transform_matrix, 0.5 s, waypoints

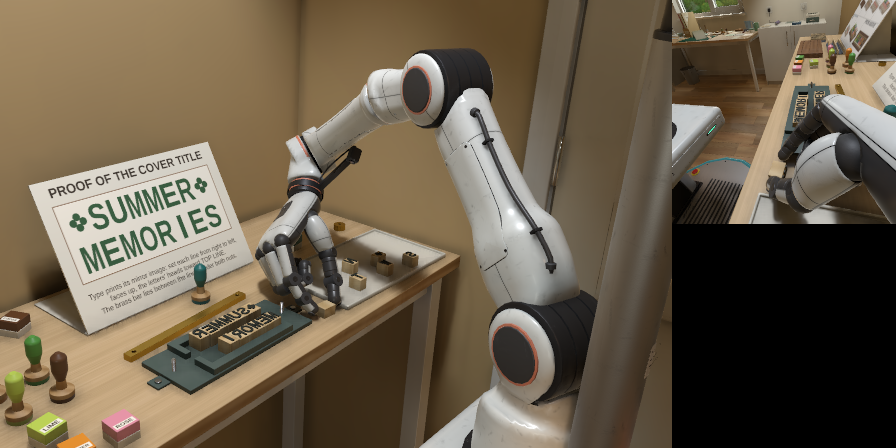R 466 -42 25, -64 6 -77, 6 100 3, 14, tips 22 41 176, 22 92 179, 9 62 106, -14 57 94, -30 56 85. Base. Camera -209 731 571, 60 -71 -37, -75 -66 5
matrix: -0.768 0.062 -0.637 0.466 0.029 0.998 0.062 -0.042 0.639 0.029 -0.768 0.025; gripper: 0.014; thumb: 0.022 0.041 0.176; index: 0.022 0.092 0.179; middle: 0.009 0.062 0.106; ring: -0.014 0.057 0.094; little: -0.030 0.056 0.085
base: 0.000 0.000 0.000

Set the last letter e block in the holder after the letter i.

matrix: -0.768 0.032 -0.640 0.468 0.006 0.999 0.042 -0.043 0.641 0.028 -0.767 0.024; thumb: 0.021 0.041 0.177; index: 0.021 0.092 0.178; ring: -0.014 0.057 0.093
